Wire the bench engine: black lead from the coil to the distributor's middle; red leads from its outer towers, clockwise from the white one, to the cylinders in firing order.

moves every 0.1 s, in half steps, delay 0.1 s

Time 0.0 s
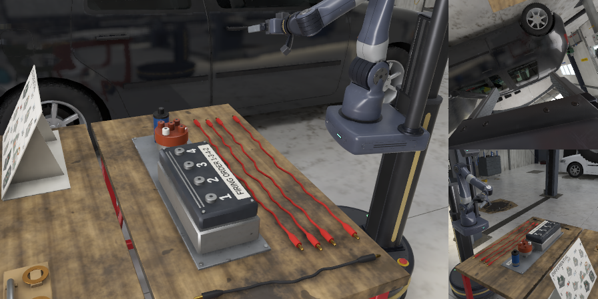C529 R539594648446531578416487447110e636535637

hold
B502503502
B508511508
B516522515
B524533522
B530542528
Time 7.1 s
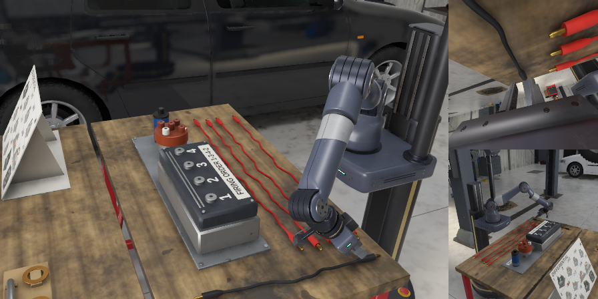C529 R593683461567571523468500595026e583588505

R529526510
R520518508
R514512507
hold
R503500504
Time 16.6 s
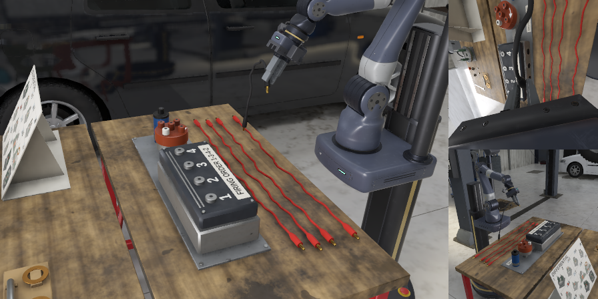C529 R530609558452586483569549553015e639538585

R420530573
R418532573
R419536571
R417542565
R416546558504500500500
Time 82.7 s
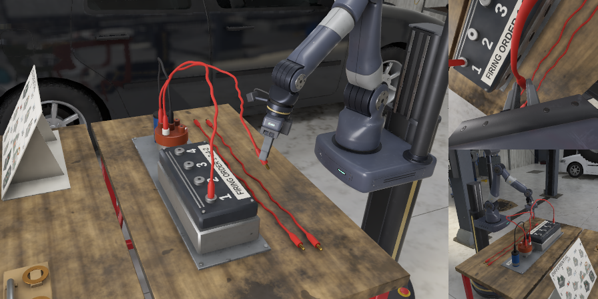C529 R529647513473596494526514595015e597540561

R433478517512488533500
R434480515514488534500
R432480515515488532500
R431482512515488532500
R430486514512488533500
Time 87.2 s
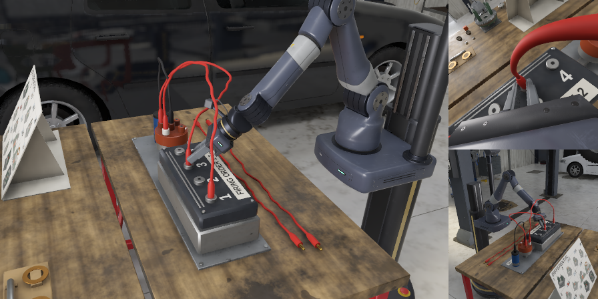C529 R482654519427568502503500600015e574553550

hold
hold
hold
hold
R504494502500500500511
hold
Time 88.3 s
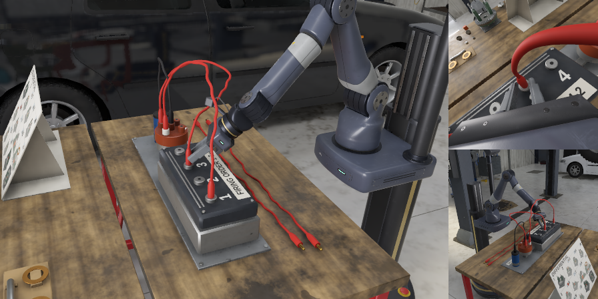C529 R486650519427568502503500600026e577551551

R572460499
R588470504
R596486518
R581502539507498499500
R548510565519492498500
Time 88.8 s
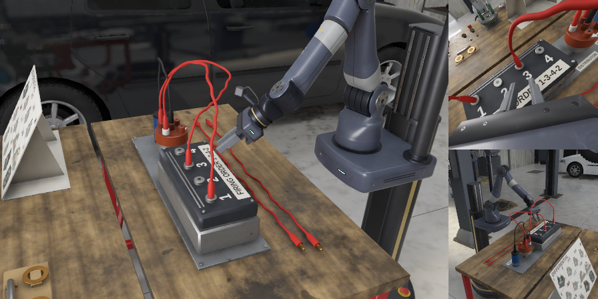C529 R508645524427568504502496600026e592542557

R520514575529488497500
R507514573534486495500
R501512568535484493500
R498510564533484492500
R498510564534484491500
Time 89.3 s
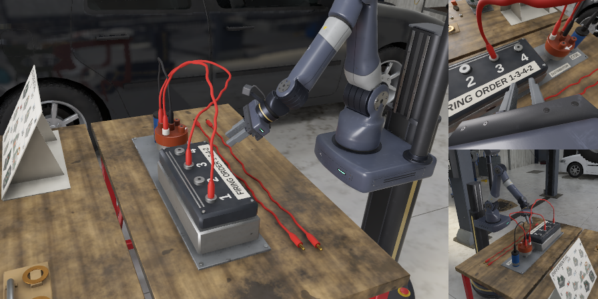C529 R509649541429569514488470595026e593541562

R498510564534484491500
R498510566534484491500
R496510565532486490500
R494510564533486488500
R494510564531484487500
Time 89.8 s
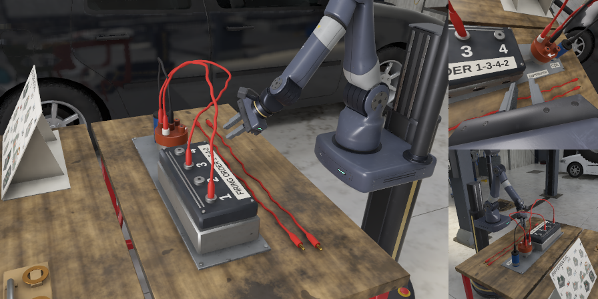C529 R507652560434570526469442575026e590541565

R496510565532484485500
R494510564531484484500
R492512563531484484500
R494512564531484484500
R495510563530484482500
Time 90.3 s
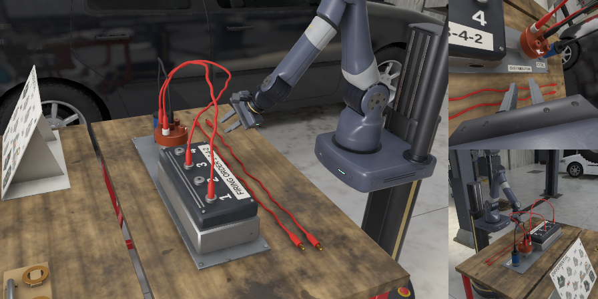C529 R506655576439570536451431553026e585543569

R493510562528484481500
R492510563528484481500
R492510563528484481500
R493510562527484478500
R495512563525482477500
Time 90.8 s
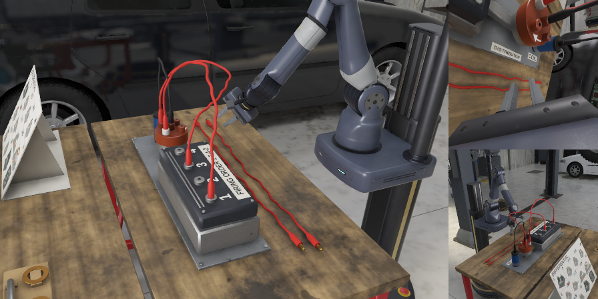C529 R504658593446571546431432525026e579545573

R493512562525482477500
R492514563525484477500
R493514562524484476500
R494514560523482473500
R494514560523482473500
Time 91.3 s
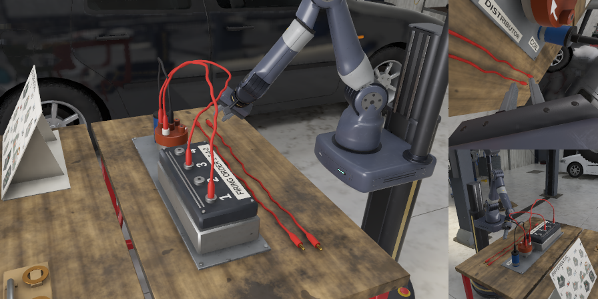C529 R502662609455571553415447499026e572548579

R493514562523484473500
R494516560520484474500
R494518560519482472500
R492518559519482472500
R494520560517482471500
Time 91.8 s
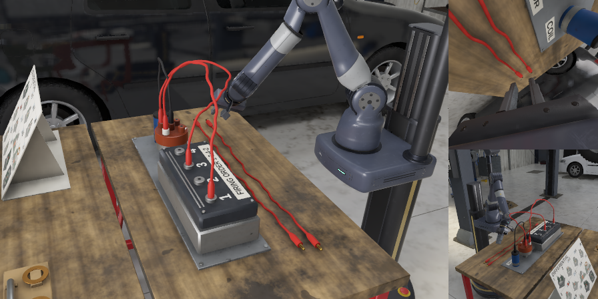C529 R499667627465571561406476475026e565553586

R494524555517484471500
R494528555516484470500
R493530548512486477500
R494532538507490486500
R497524523504496493500
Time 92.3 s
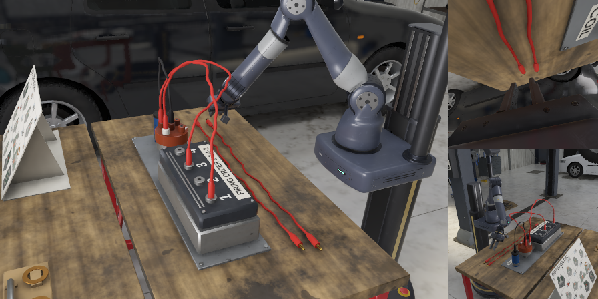C529 R497674639472571565407498462026e557561592

R499512511502498496500
hold
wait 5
R501498498
R502498496
hold
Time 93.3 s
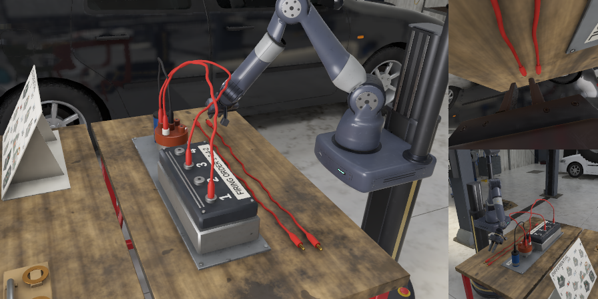C529 R497676641473571565408500462026e555562593

hold
hold
R494520515
R487538529
R486544536
R487540534
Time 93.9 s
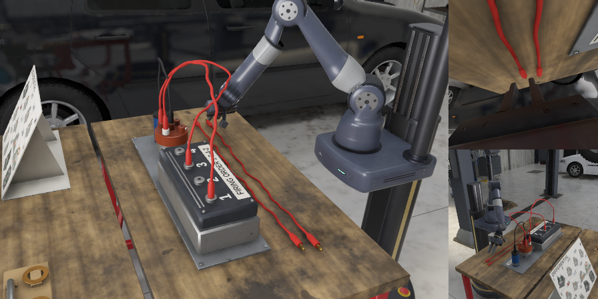C529 R495681644473571565408500462026e551568597

R489532530502500501500
R491524527
R493518519
R495512513
hold
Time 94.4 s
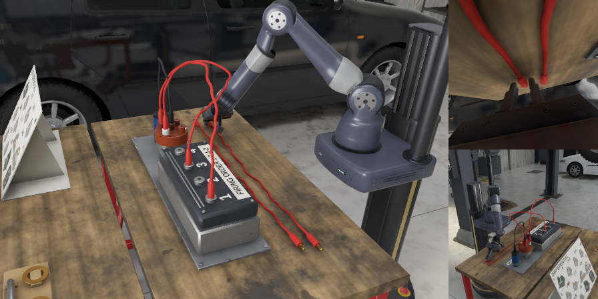C529 R492689652473570566408500462026e547574601

hold
hold
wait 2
R502500501499500502474
hold
R502498501500500500500
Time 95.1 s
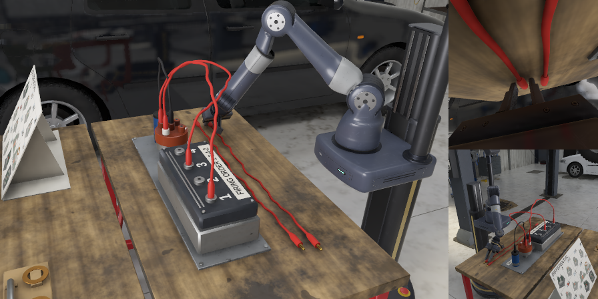C529 R492689652473570565408500462021e547574602

R500498500
hold
hold
R503482499497502501500
R501452498495502502500
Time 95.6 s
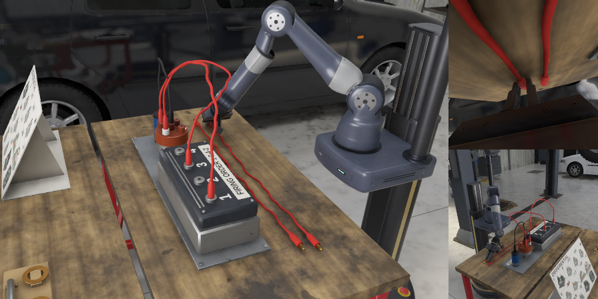C529 R492689652473571565408500462015e548573601

R502436496489508503500
R503442495479514505500
R503452490471518508500
R502456487469520509500
R501458485469520509500
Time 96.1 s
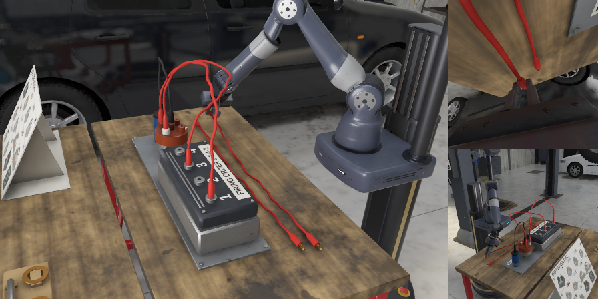C529 R493675650476580555404489473015e558562601

R500458482469520509500
R500458478467520508500
R500460473467520508500
R499460470469520509500
R499462468469520509500
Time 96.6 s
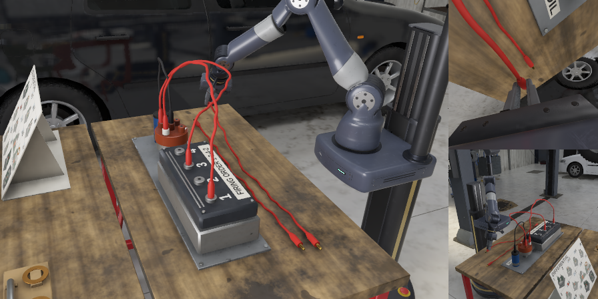C529 R492664644477591534403477496015e566555601

R498462465467520508500
R499466463467518508500
R498466461469518509500
R499468459469520509500
R497470458469520509500
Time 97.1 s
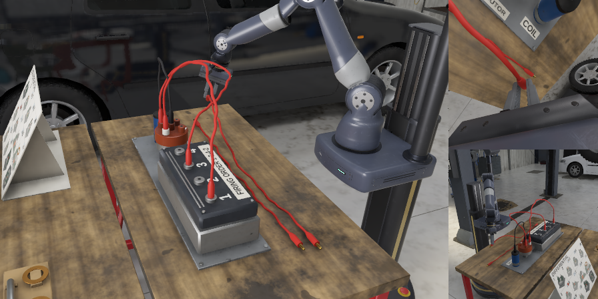C529 R491655635474596510406472521015e572551600

R496472455469520509500
R494472454469520509500
R494474454469518509500
R492476453467518508500
R488476453467520508500
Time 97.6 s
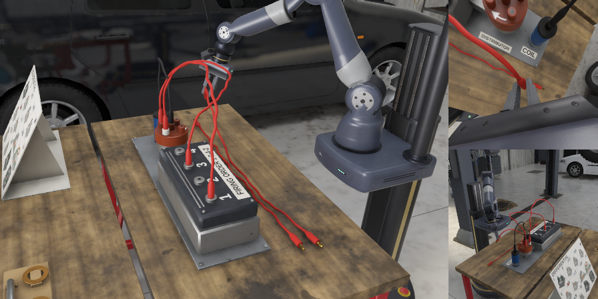C529 R490647622466593488414475545015e575549599

R485476454469520509500
R483478453469520509500
R481482454469518509500
R478484455469518509500
R474488458469520509500
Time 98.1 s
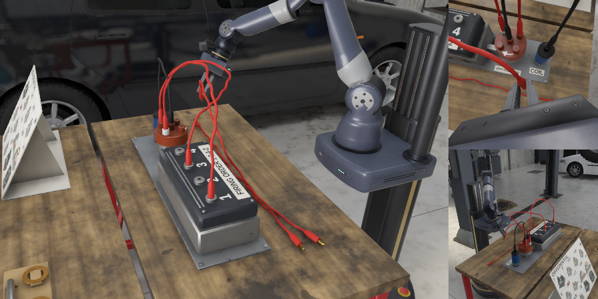C529 R485642610456584469426485566015e576548599

R469492459469520509500
R463498458471516508500
R453502456478512507500
R449508458487508504500
R452510462
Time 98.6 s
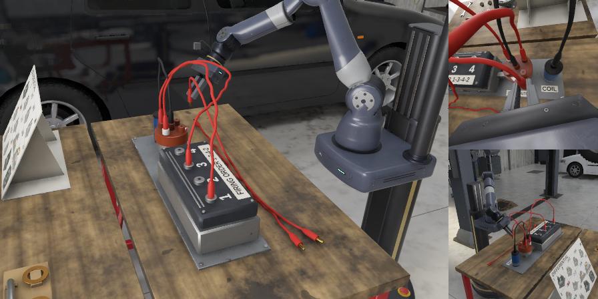C529 R474641598445572457438499578015e570551598

R462508469
R472504476
R483502485
hold
hold
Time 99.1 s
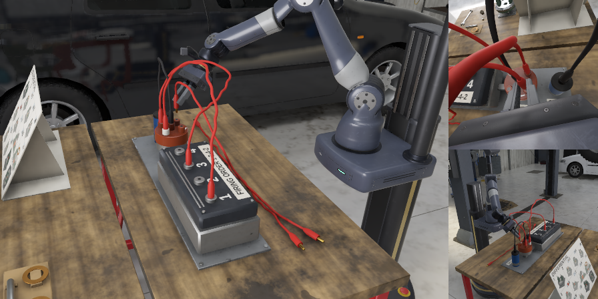C529 R466643592444571457438499579015e565554596

R502498501
hold
hold
R503514499498500499500
R504526497496500500500
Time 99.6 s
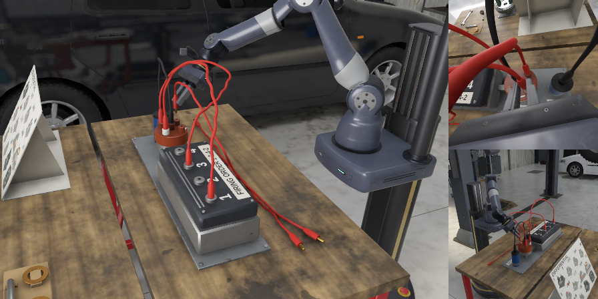C529 R466645592445571456438500579015e565555597

R503526499
R502516501
R503514499
R503516499
R503518499
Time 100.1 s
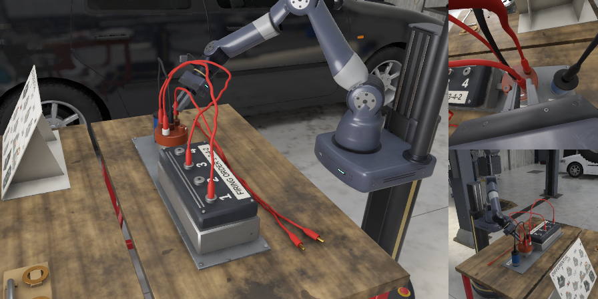C529 R466650592444570456438501579015e562557598

R503522499501500498500
R501534498502500496500
R501542498505500496500
R499542497505500494500
R499546497505500489500
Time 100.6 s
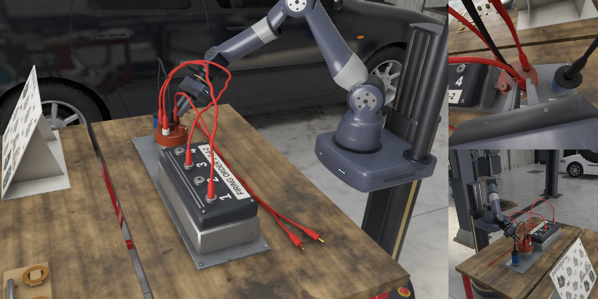C529 R466654592444570456438500579015e560559598

R499548497505500489500
R499546497
R501532498504500493500
R501516498500500496500
R503506499499500497500
R503498499
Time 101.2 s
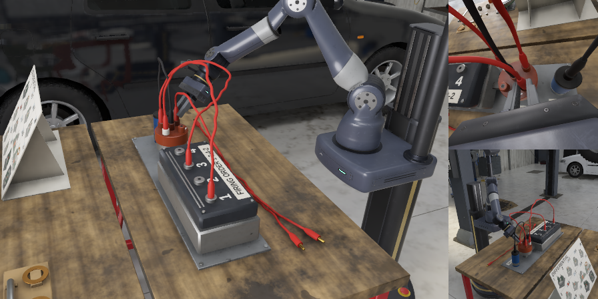C529 R466654592444570456438500578015e560559598

R503496499
hold
hold
R502496501500500500511
hold
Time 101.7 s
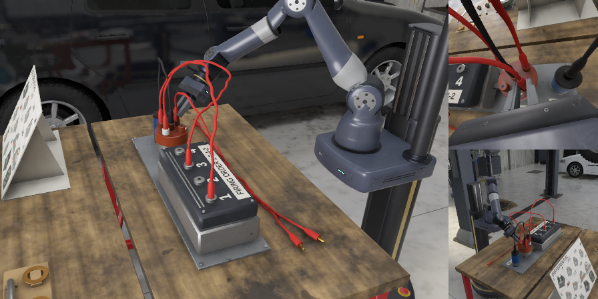C529 R466654592444570456438500579017e561558598

hold
hold
R509490505
R520476515
R537464528
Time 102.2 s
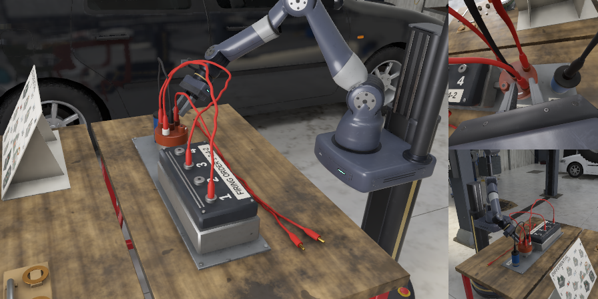C529 R468651593444570456438500579026e563557598

R555460542
R573468546
R585482544
R587496515496502495500
R581502470486504488500
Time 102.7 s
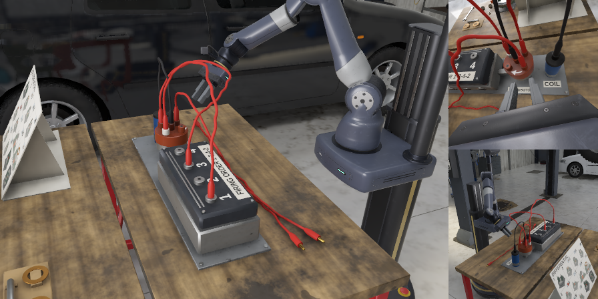C529 R489645602445570455439504579026e577548600

R570506439481508479500
R559506434480510474500
R550504433477510470500
R547504434477510470500
R545504433479510471500
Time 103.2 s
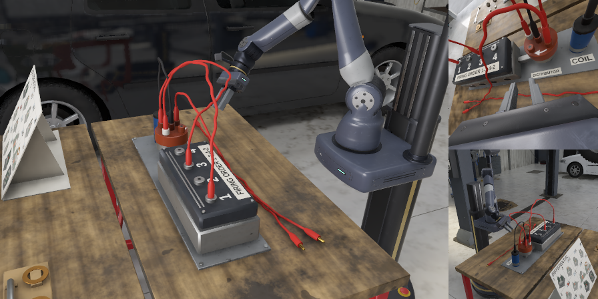C529 R503646586457572446450531581026e583544595

R544504432482510470500
R542504432482510469500
R543504430483510467500
R542504432486510466500
R542504432486512466500
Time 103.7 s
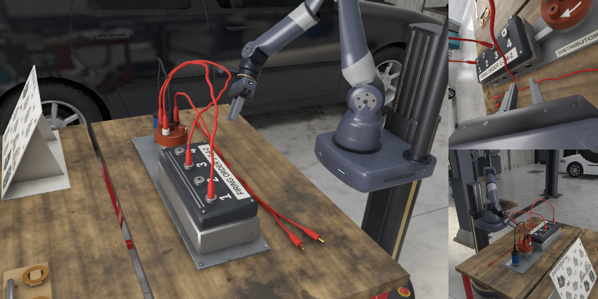C529 R514648567473574438472555578026e585542589

R539504432488512467500
R540504431491512466500
R540504431491510464500
R542504432491512464500
R540506435493512465500
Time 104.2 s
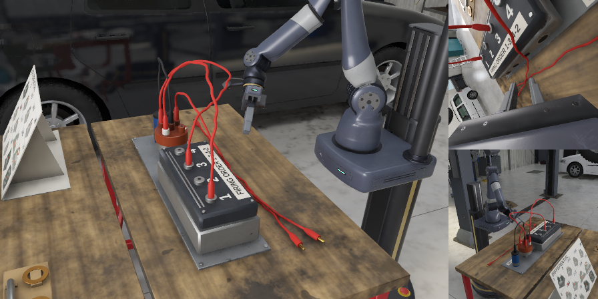C529 R525649548490574434501567574026e586542583

R538506434498512465500
R538508434498512465500
R538508434498512465500
R540510435500512464500
R540512435503510463500
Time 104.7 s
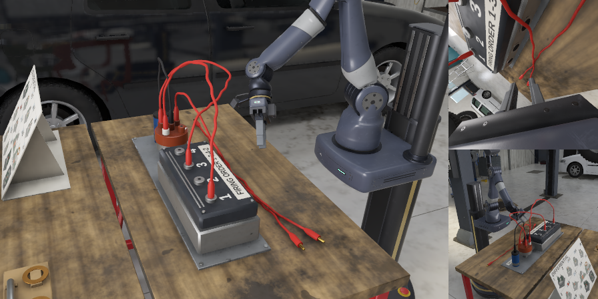C529 R536651530507574433531562572026e584542576

R540514435505510464500
R539514437507512465500
R539518437507512465500
R540520440508512466500
R539524441510512467500
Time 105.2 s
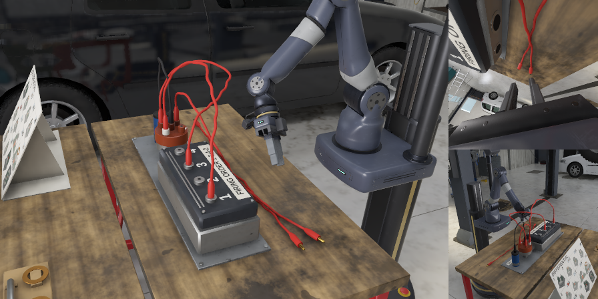C529 R546656512524573436556543571026e579545566

R538528443513512466500
R537532445513512466500
R536536447515512467500
R534542455516510470500
R532546460516510472500
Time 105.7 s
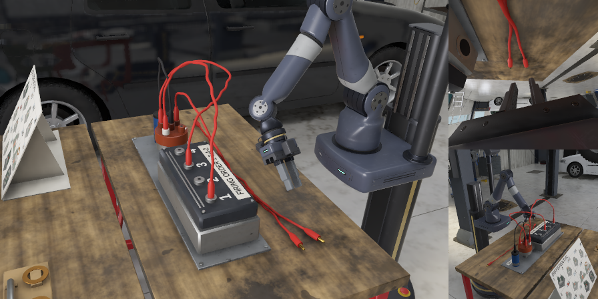C529 R556666497540571443573513568026e572553553

R525546468513508480500
R518542478506506488500
R513530489503502495500
R506512496
R502500501500500500500
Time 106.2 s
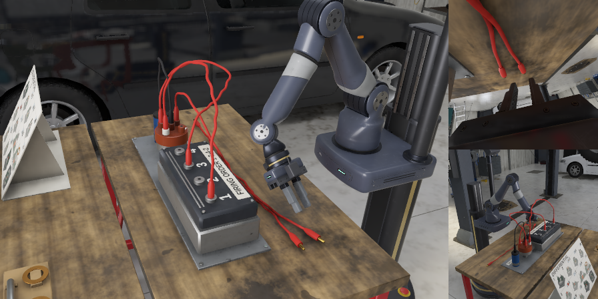C529 R561675492546571446576500565026e567560545

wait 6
R501498503
hold
R501500503
R501500503
R502502501
R508520493
R517542484
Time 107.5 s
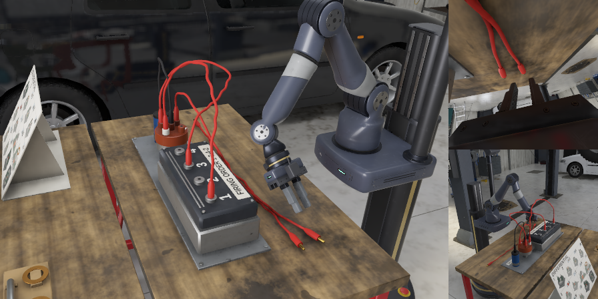C529 R561677491546570446576500565026e566561544

R520548479501498503500
R523542478
R522534480
R518526482
R514518487
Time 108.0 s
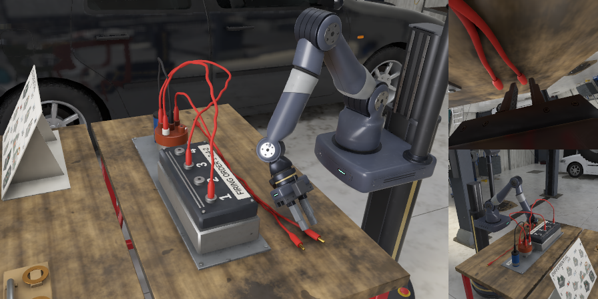C529 R566687486546571447575500566026e564568536

R510512489
hold
hold
hold
hold
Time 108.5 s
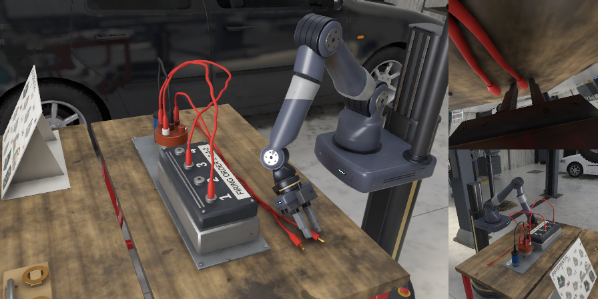C529 R568690484546571447576500566026e564569534

hold
R502498501500500500474
hold
hold
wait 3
R499482502
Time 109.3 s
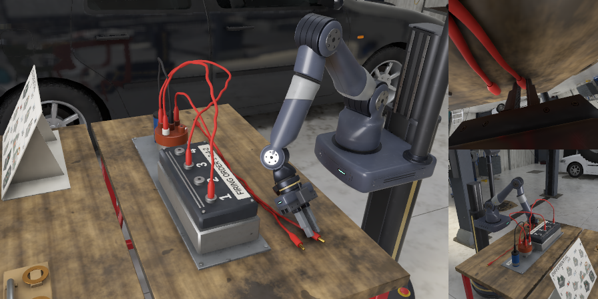C529 R568690484546571447576500566014e564569534

R498452504501500503500
R495430509504496509500
R488424514510490521500
R477428522513488527500
R469434529514486530500
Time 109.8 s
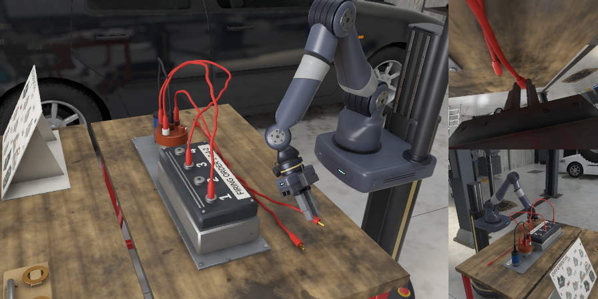C529 R565673486539580454571506570014e576555543

R461442536516486531500
R453448539515486532500
R449454543515486532500
R447460547516486531500
R443462550516486531500
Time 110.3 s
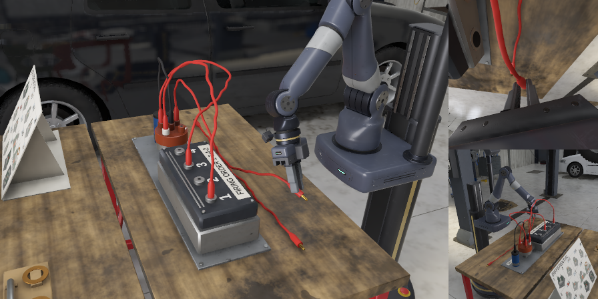C529 R552660497518594470558514580014e587545553

R443466550516486531500
R440470550515486532500
R440472552515486532500
R440474552515486532500
R438476551515486532500
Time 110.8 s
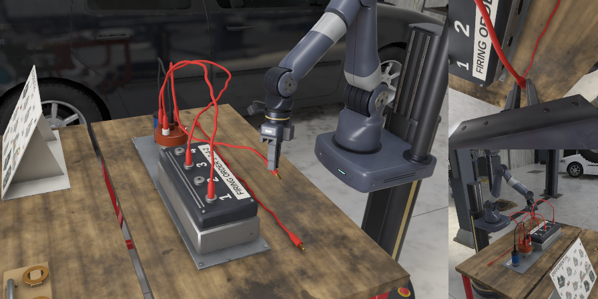C529 R535651512490598485541518590014e593541560

R436476550516486531500
R435476552516486531500
R434478549515488532500
R435478548515488532500
R433478547515486532500
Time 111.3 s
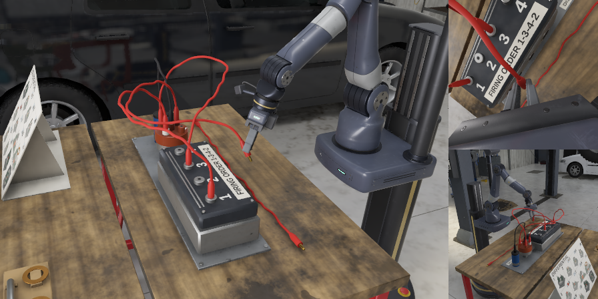C529 R518646524466594495526515595014e594540564

R433478547515486532500
R432480544515486532500
R430482540515486532500
R426486539515488532500
R423488532515488532500
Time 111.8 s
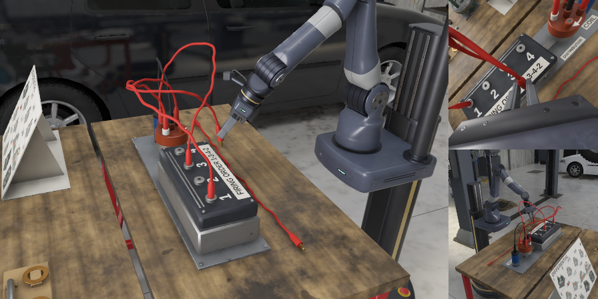C529 R497641536438578502509505599014e592541565

R420494524511488526500
R420504515507492517500
R426510509504496509500
R436510506
R452508502
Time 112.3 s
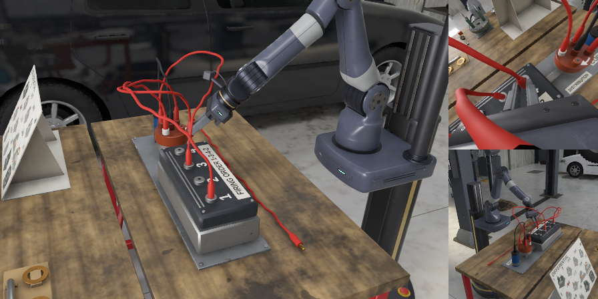C529 R479642538429571502503500600014e579546563

R464506504
R479502502
R490500502
hold
hold
